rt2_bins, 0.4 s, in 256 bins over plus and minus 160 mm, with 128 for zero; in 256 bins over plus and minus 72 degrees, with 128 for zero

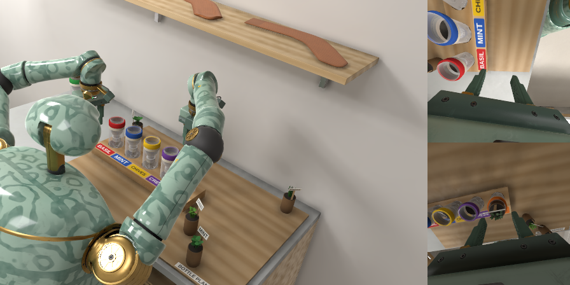R 589 -45 217, 0 0 -100, 3 -100 0, 55. L 473 306 181, 0 0 -100, -98 19 0, 54. Base. Camera -328 -684 929, 72 45 -52, 60 -79 15

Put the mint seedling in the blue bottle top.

0 74 77 121 129 128 118 127 128 128 128 128 128 128 129 128 128 128
